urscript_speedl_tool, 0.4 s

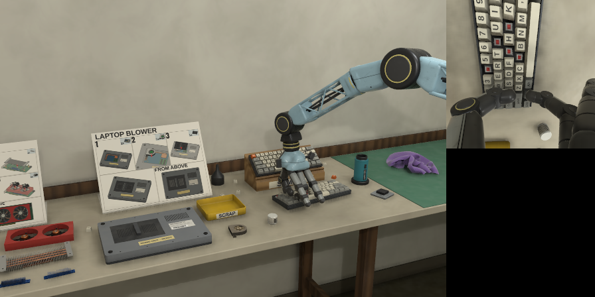R 245 708 1585, 6 99 -11, 45 -12 -89, 16, tips 0 -20 157, 30 124 158, 0 19 160, -30 124 157. Base. Camera 744, -1 31 95, 100 2 0

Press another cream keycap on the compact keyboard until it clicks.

speedl(in_tool([0.000, -0.003, 0.007, 0.00, 0.00, 0.00]), a=5)
rq_move(224)
set_thumb([0.000, 0.000, 0.000])
set_index([0.000, 0.000, 0.000])
set_middle([0.000, 0.000, 0.000])
set_ring([0.000, 0.000, 0.000])
set_base([0.000, 0.000, 0.000])
